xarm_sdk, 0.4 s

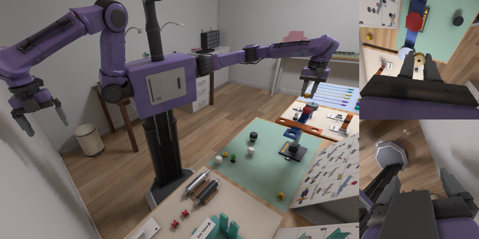R 204 -487 397, 0 0 -100, 0 -100 0, 94. L 475 558 301, 0 -2 -100, -93 -37 1, 25. Base. Camera 850 -295 682, -77 36 -53, 48 87 -10
right.set_servo_cartesian([204.0, -487.0, 397.3, -180.0, 0.0, 0.0])
right.set_gripper_position(850)
left.set_servo_cartesian([475.1, 558.3, 301.2, 179.5, -0.8, -68.4])
left.set_gripper_position(225)
base.move(0.0, 0.0, 0.0)

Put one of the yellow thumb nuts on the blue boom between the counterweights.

right.set_servo_cartesian([204.2, -487.0, 397.2, -180.0, 0.0, 0.0])
left.set_servo_cartesian([494.1, 594.0, 284.8, 179.8, -0.4, -54.8])
left.set_gripper_position(7)
